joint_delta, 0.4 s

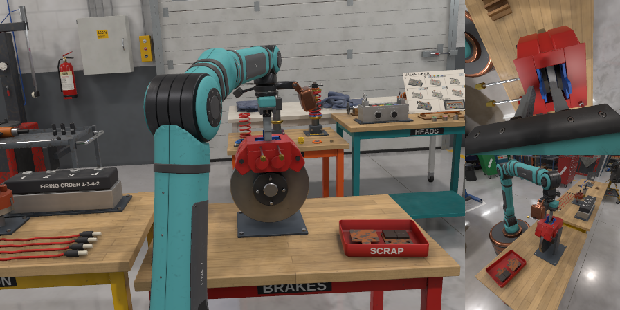R joints 4 8 81 0 91 71, 739 -45 1051, 0 0 -100, 96 27 0, 31. Base. Camera -517 -306 1322, 93 28 -25, 27 -96 -6

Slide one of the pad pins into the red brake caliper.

R513475496504518314500 B500500500
